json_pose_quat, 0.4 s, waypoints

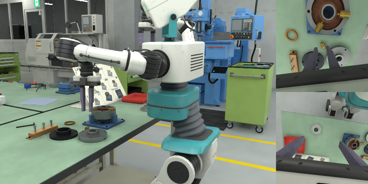R 325 -259 1173, 0 0 -100, 0 100 0, 128. L 433 169 906, -4 9 -100, -98 -22 2, 30. Base. Camera -457 1191 1256, 49 -85 -20, -86 -50 0
{"right": {"position": [0.325, -0.259, 1.173], "rotation": [0.000, 0.000, 1.000, 0.000], "gripper": 0.128}, "left": {"position": [0.433, 0.169, 0.906], "rotation": [0.022, -0.779, 0.626, 0.042], "gripper": 0.030}, "base": [0.000, 0.000, 0.000]}

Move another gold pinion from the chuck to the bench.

{"right": {"position": [0.325, -0.260, 1.172]}, "left": {"position": [0.451, 0.112, 0.924], "rotation": [0.006, -0.557, 0.831, 0.010]}}
